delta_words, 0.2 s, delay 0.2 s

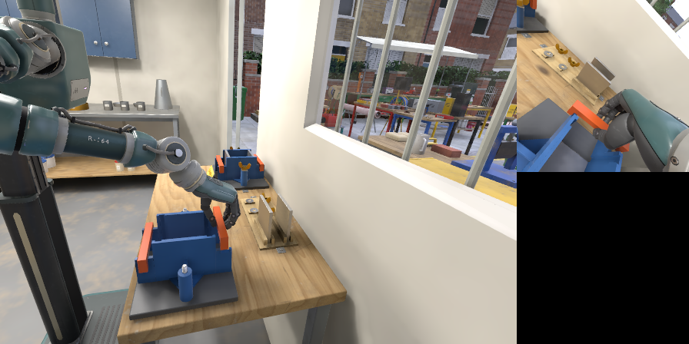R -71 357 541, 7 100 3, 91 -8 40, 12, tips 16 28 124, 23 56 126, 3 54 125, -13 53 121, -28 52 109. Base. Camera 478, 2 38 93, 100 -6 0

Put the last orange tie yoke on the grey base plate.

R right 4 down 3 near 1 tipaway 1 cw 1 close 12t502527490i498485494m501491495r500498499l500500500 B500500500
